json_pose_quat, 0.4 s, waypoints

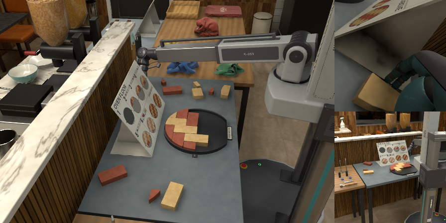R 795 50 826, 0 1 -100, -13 99 1, 47, tips 15 17 122, 24 79 123, 6 78 123, -9 31 78, -18 32 70. Base. Camera 131 1312 1745, 31 -75 -59, -93 -37 -2
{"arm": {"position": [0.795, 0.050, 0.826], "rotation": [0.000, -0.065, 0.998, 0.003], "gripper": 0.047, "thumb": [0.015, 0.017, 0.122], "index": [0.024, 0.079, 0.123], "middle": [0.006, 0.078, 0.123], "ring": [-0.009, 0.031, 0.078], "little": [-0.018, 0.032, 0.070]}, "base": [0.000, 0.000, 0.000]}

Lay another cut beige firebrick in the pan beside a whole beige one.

{"arm": {"position": [0.796, 0.049, 0.825], "gripper": 0.024, "thumb": [0.015, 0.019, 0.121], "index": [0.024, 0.067, 0.123], "middle": [0.006, 0.071, 0.122]}}
